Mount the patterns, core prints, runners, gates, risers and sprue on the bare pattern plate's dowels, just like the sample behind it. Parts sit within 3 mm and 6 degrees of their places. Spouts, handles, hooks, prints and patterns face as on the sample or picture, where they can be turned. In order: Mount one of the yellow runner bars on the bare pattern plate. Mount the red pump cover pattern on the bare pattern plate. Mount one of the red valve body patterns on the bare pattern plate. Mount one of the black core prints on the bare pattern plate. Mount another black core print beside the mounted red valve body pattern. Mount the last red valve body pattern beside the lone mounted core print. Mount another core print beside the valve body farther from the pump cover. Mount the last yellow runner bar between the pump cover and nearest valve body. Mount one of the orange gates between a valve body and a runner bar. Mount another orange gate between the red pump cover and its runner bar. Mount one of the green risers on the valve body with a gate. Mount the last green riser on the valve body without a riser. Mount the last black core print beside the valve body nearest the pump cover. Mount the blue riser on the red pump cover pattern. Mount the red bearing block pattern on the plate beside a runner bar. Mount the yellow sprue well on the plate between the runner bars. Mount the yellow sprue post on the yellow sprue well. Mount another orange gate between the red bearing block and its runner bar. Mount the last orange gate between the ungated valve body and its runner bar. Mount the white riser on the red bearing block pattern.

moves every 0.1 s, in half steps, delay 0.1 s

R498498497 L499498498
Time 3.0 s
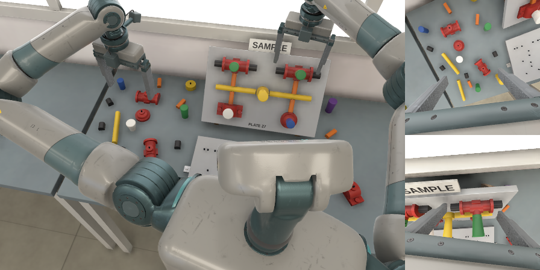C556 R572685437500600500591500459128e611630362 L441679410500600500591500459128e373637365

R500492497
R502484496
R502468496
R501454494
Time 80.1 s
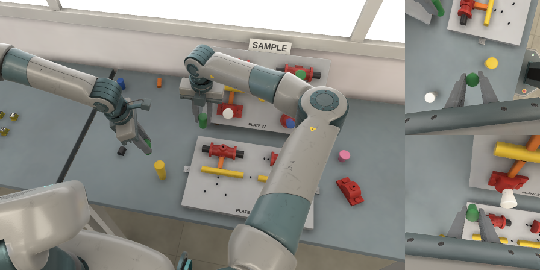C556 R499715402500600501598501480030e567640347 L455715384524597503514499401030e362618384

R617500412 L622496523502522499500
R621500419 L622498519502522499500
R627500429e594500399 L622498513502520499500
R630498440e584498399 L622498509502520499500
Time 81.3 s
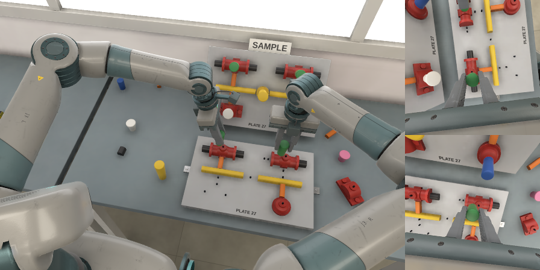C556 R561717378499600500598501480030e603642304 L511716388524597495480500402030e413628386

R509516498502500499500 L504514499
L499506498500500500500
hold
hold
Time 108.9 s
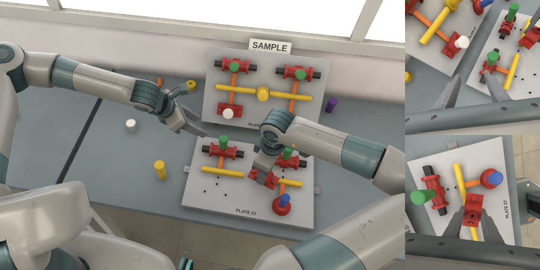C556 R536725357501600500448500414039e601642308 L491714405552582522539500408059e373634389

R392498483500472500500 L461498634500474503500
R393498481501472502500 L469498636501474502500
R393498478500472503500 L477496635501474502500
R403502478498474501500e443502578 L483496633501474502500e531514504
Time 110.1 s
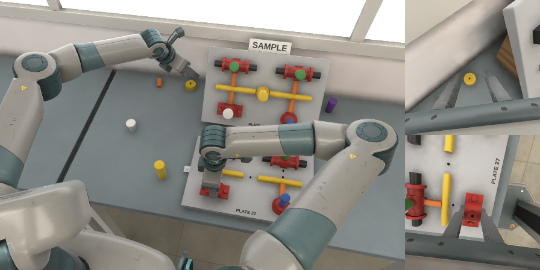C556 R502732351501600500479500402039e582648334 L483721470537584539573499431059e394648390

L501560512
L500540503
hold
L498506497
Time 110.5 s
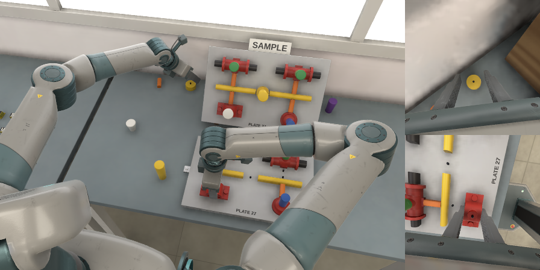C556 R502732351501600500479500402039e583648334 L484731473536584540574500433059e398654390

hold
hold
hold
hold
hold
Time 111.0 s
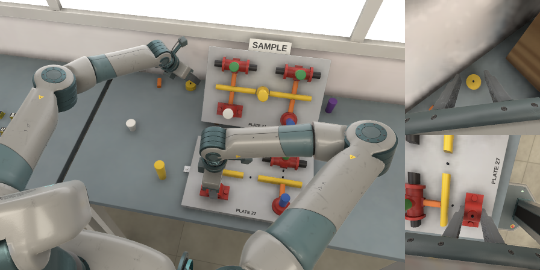C556 R502732351501600500479500402039e583648333 L484732473536584541574500433059e397654390

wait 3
R499500498501500502500 L498506497
R500502497 L496514495499500498500
R500508497 L498524494e510520497
R500512497501500502500 L498528497e515518496
R499516498 L498530497e514520495
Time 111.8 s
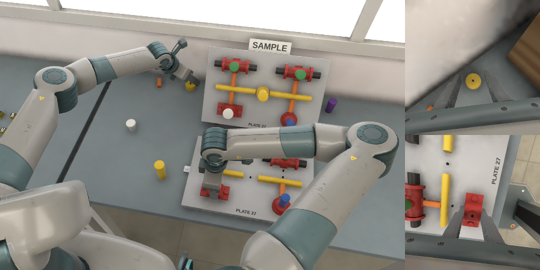C556 R503733351500600500479500402039e583649333 L484735473537584540574499433059e398656389

R499518498 L498528497
R497524500 L499524496
R497530500 L499518498
R499526498
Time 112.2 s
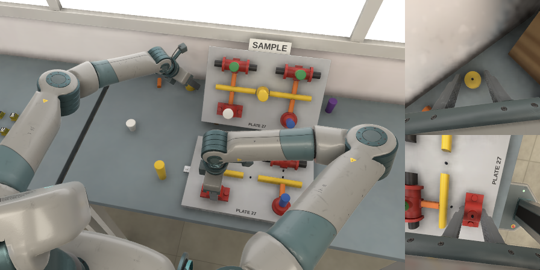C556 R503735351500600501479501402040e584650332 L483739472537584540574499433059e399658389

L499504498
hold
L499500498500500500460
L500498500500500500460
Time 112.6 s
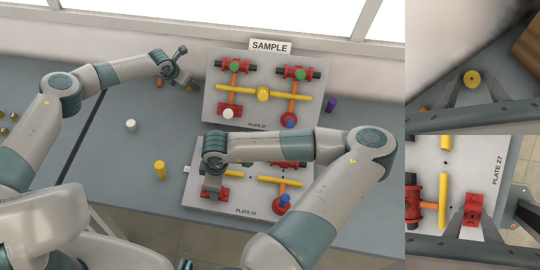C556 R503736351500600500479500402039e584651332 L484741472537584540574499433059e400659389

L499498498500500500460
L499498498500500500490
R499520498 L497498500500500500490
R499512498 L497498500500500500490
R499504498 L497500500
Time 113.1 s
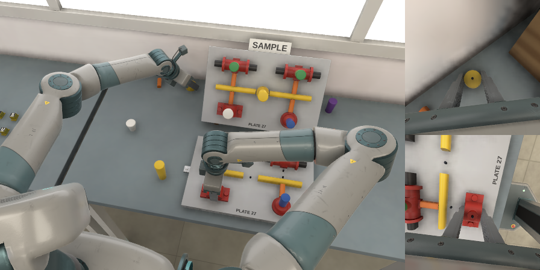C556 R503736351500600500479500402039e584651332 L484741472537584540574499433042e400659389

R499502498 L499500498
hold
hold
hold
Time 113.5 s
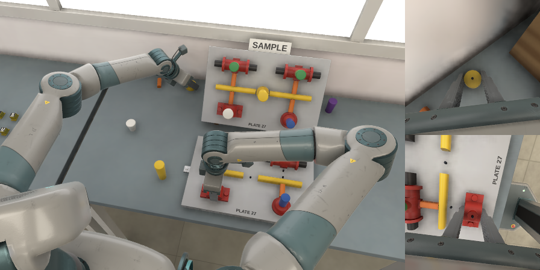C556 R503736351500600500479500402039e584651332 L484741473537584540574499433042e399659389

R499502498500500500510
R499502498500500500507
hold
hold
R499494498 L498494497
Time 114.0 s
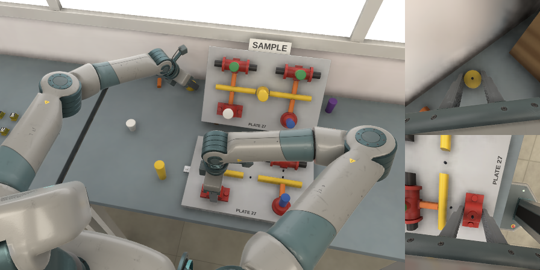C556 R503736351500600500479500402046e584651332 L484741473537584540574499433042e399659389

R497486500 L499482496
R497474500 L498462484500502500500
R497460500 L496440468499508498500
R503446498 L494424442499514498500
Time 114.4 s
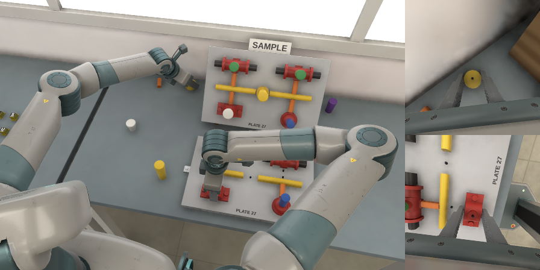C556 R503734351500600500479500402046e584649332 L484737472537584540574499433042e396655390

R509436496e512456486 L496412418499520498500e432434506
R525434494e524450472 L497410397500524500500e430430503
R542434493 L501412384500526500500e432432499
R561440492 L505418376498528501500e442440496
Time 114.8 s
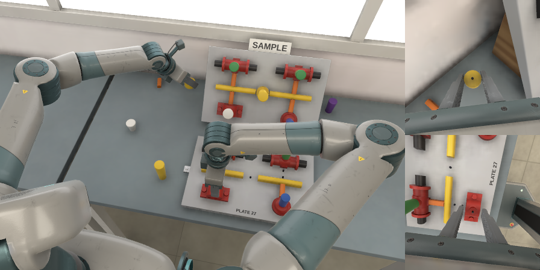C556 R505723350500600501479500402046e587641328 L483723458542584536566499425042e384643390

R577448489 L509424373497530500500e451448494
R590462487 L517434370497532500500e462454493
R596476485 L523450365498534501500
R601488484 L532468363500534500500
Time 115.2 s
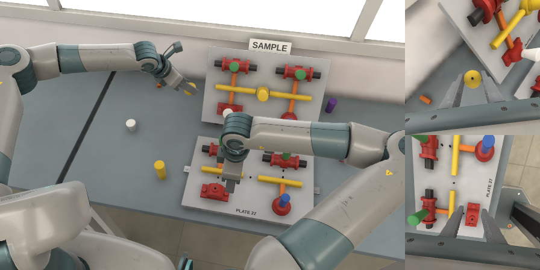C556 R519715349499600501479500402046e598637313 L486711438547584528552499415042e376634389

R602496486 L538484361500536500500
R602498486 L545492364499536498500e516492501
R602500486 L552496366497534500500
R604500485 L560498370498534501500
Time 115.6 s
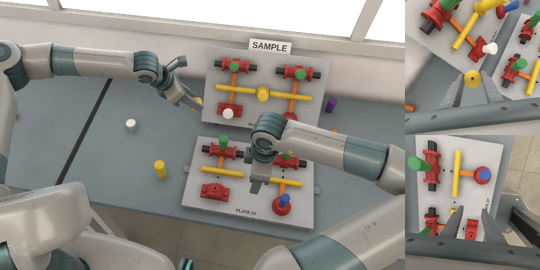C556 R536715347499600500479500402046e606639295 L493708415552584518534500406042e377631389

R604500485 L564500372498534501500
R602498486 L570500377500534500500
R600498487e516506418 L575498381499534498500e574506502
R593498487e513504428 L582498386499534498500e584506499
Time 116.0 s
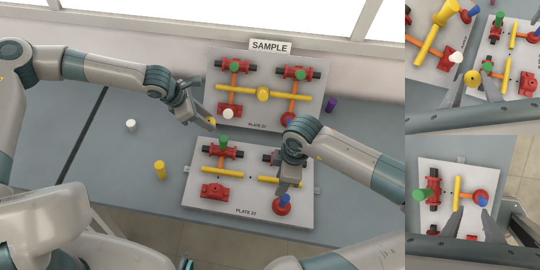C556 R554715345499600500479500402046e610641279 L504708394554584508515499401042e387632389

R583498487 L588498391499534498500e592508496
R569504488 L592508396500534500500e600516493
R551512492 L594522402500534500500
R532518496 L589542413500530500500
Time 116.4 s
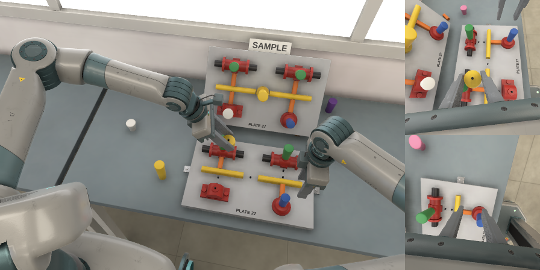C556 R568715343499600500479500402046e612643269 L520709376554584496495499400042e403633388

R516518498 L577562427500526497500
R503514498 L558576447500518497500
L533582468500512497500e546564491
R496502498 L515574484e530550493
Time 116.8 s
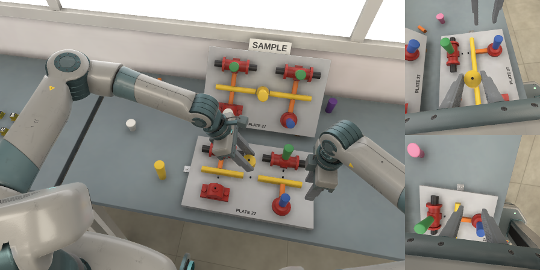C556 R571719343499600500479500402046e612644268 L533720364553584488481499402042e416644386

L504558492e516540495
L500540497
hold
hold
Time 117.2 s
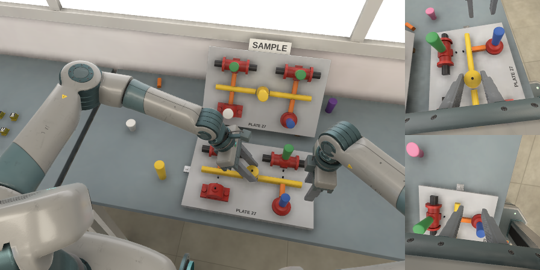C556 R571719343500600500479500402046e612644268 L534730363554584488479499402042e418649386

hold
hold
L496500498501500502500
L497504500
L497512500
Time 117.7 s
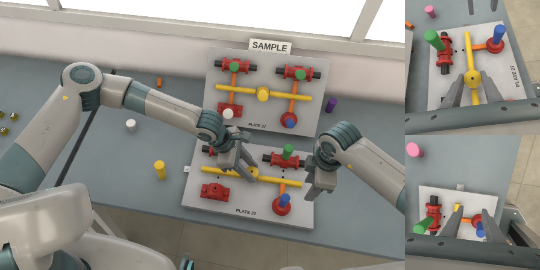C556 R571719343500600500479500402046e612644268 L534731363553584488479499402042e418649386

L496522498
L496522498
L499518498
L499516498
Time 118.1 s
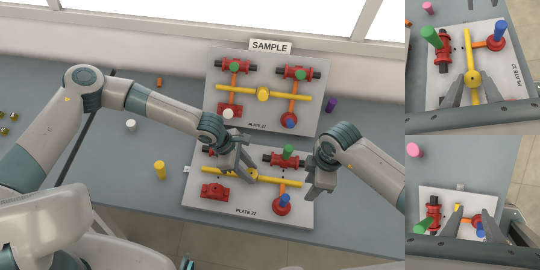C556 R571719343500600500479500402046e612644268 L534734363553584488479499402042e418651386

L499518498
L496520498
L496522498
hold
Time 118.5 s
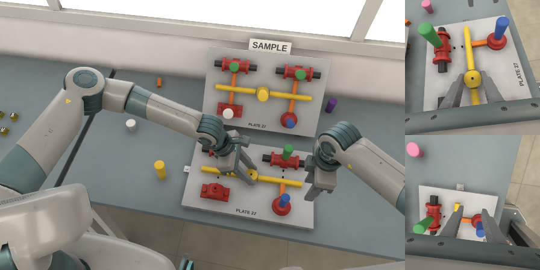C556 R571719343500600500479500402046e612644268 L534736363554584488479500402042e418653386

hold
L496510498
L496504498
hold
hold
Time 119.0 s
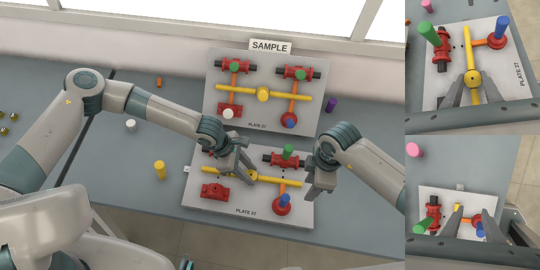C556 R571719343500600500479500402046e612644268 L534736364554584488479500402042e418653386

hold
L498504497500500503510
L498504497500500503508
hold
L498500497500500500500
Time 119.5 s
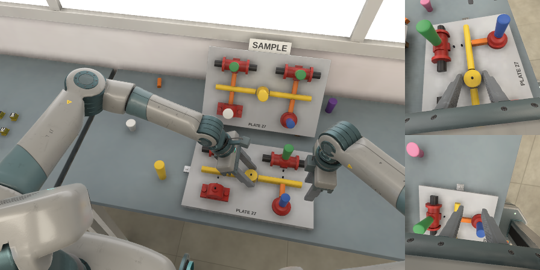C556 R571719343500600500479500402046e612644268 L534737364553584488479499402051e419653385

R499494498 L498492497
R496488498 L498480497
R490480500 L499458498e498476501
R481476502e500490510 L497434500500500497500e494458502
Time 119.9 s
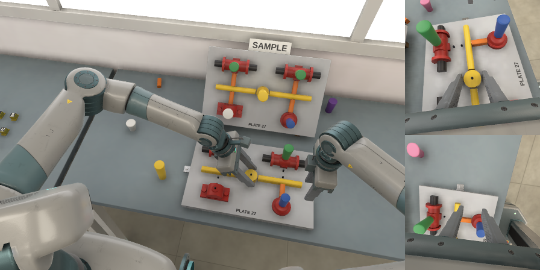C556 R571718343500600500479500402046e612644268 L534735363553584488479499402050e419652386

R466476505e498488524 L489416508500496497500e486444505
R449484508e498492537 L478408524500488500500
R431490515e493492558 L460408547501478502500
R414494519e490490573 L445412569500468503500
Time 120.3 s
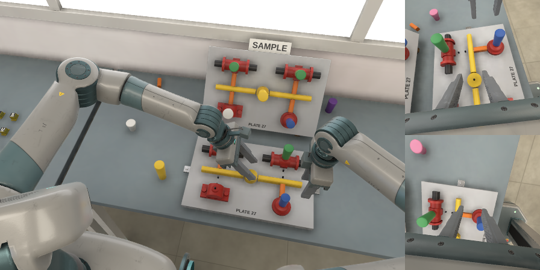C556 R566715344500600501479500402046e611642274 L532722366554584491484500401050e414640387

R401498522e485488586 L432428586500460503500
R397498523e480486593 L425450597500454503500
R394498522 L421470602501452504500
R396496521 L421486605501452504500
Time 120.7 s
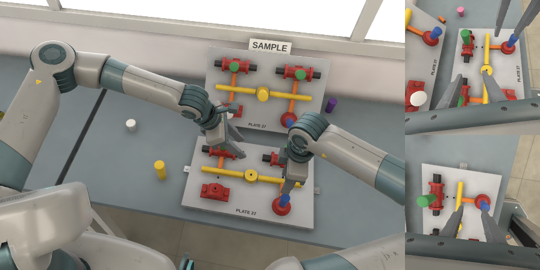C556 R550715348500600500479500402046e608639289 L521711381553585503507499400050e402631388

R397496523 L421492605499452506500
R395498524 L419496606499452506500
R395498524501500502503 L419496606498452504481e454488502
R394498522 L419498606500452503500e456488501
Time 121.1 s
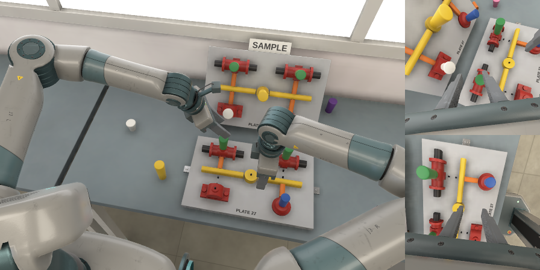C556 R532714352500600500479500402048e601638307 L508710399547586517534500406050e393629389

R394498522 L419498606500450503500
R394498522e436492601 L418498604500450503500
R395498524e429490599 L418498604498452504500
R397498523500498500500 L418498604498452504500
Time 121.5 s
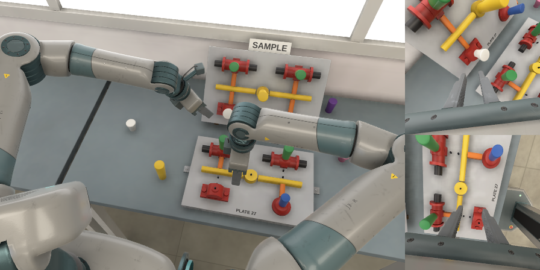C556 R515714356500600501478500402049e590636324 L495710417539587529560499420031e386627389

R396498521 L418498604498452504500
R394496522 L421496605498450504500
R394498522 L419496606498450504500e496504501
R397498523 L421496605497452502500e500500500
